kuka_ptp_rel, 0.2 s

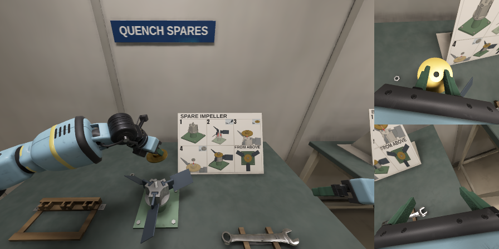R joints 62 71 -22 128 -117 87 42, 488 -376 184, 57 0 -82, 0 -100 0, 110. L joints 109 46 -79 101 -113 68 41, 626 193 164, 54 -22 -81, -29 -95 6, 33. Torso joints 423. Base. Head 7 27. Camera 196 12 521, 88 11 -45, 12 -99 0

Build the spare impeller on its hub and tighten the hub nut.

R: PTP_REL {A1 0.09, A2 -0.06, A3 -0.01, A4 -0.01, A5 0.00, A6 0.09, A7 0.00}
L: PTP_REL {A1 1.78, A2 2.32, A3 -0.20, A4 8.82, A5 0.20, A6 3.35, A7 3.90}
L: GRIP(0.0)
